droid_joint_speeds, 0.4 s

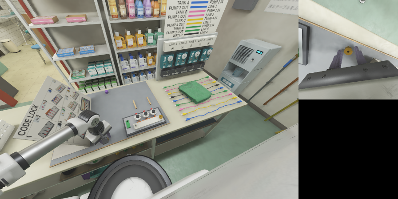R joints -86 102 106 134 93 70 97, 554 130 34, 0 0 -100, -59 81 0, 38. Torso joints 638. Base. Camera 244 -29 629, 64 -24 -73, -36 -93 0

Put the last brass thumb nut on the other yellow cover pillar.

[0.00, -0.01, 0.02, 0.00, 0.02, -0.01, 0.00, 0.87, 0.000, 0.000, 0.000, 0.000]
